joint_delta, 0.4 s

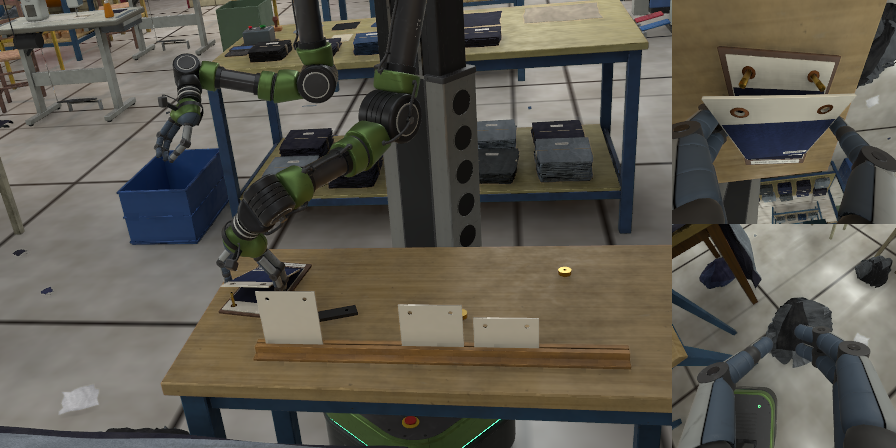R joints 44 -9 115 58 -107 43, 453 -356 1033, 67 6 -74, 9 -100 0, 24, tips 0 -21 145, 12 20 147, -12 20 147. L joints 5 15 72 46 -78 112, 562 161 900, -11 -17 -98, 50 -86 10, 101, tips 0 59 146, 12 -59 147, -12 -59 147. Torso joints 779. Base. Camera 1219 1368 1670, -53 -73 -44, -77 63 -12

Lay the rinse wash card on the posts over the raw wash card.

R501499501500499500501t500500500i500500500m500500500 L513565397509470522498t500500500i500501500m500500500 B500500500
